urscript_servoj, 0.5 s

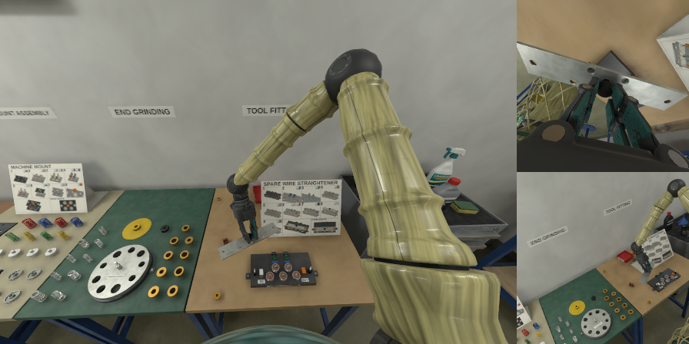R joints 125 18 29 114 -42 -55 36, 561 -122 1057, -41 -8 -91, 21 -98 -1, 23. Torso joints 833. Base. Head -17 36. Camera 134 -27 1698, 78 -24 -58, -29 -96 0
servoj([2.1808, 0.3089, 0.5114, 1.9876, -0.7294, -0.9586, 0.6254])
rq_move(202)
set_torso([0.833])
set_base([0.000, 0.000, 0.0000])
set_head([-0.2988, 0.6206])

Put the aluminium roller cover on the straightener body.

servoj([2.2207, 0.4411, 0.2974, 2.1944, -0.7622, -0.6959, 0.8383])
rq_move(225)
set_base([0.000, 0.000, -0.0001])
set_head([-0.2963, 0.6205])
